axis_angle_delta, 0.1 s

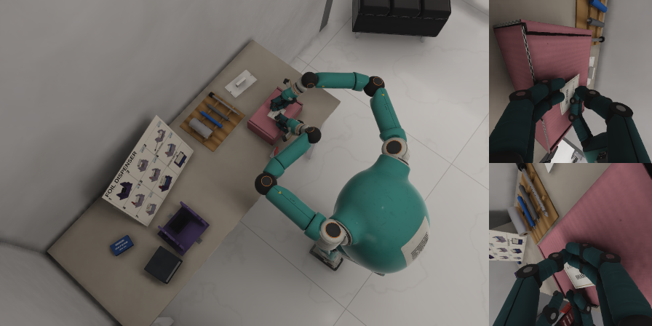R 664 -118 95, 36 58 -73, -39 -62 -68, 0, tips 0 -7 145, 12 1 144, -12 2 146. L 596 -73 111, 81 -5 -59, 59 -3 81, 16, tips 0 17 146, 12 -16 147, -12 -16 146. Base. Camera 128 660 1981, 23 -24 -94, -76 -65 -2

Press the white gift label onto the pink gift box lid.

right position: -0.2 0.3 -0.5; rotation: -0.08 0.98 0.17 0.3; thumb: 0.0 0.1 -0.1; index: 0.0 0.4 0.1; middle: 0.0 0.2 0.0
left position: -0.5 3.2 -0.1; rotation: 0.00 0.00 -1.00 5.0; gripper: 1.6; thumb: 0.0 0.0 0.0; index: 0.0 0.0 0.0; middle: 0.0 0.0 0.0
base: 0.0 0.0 0.0
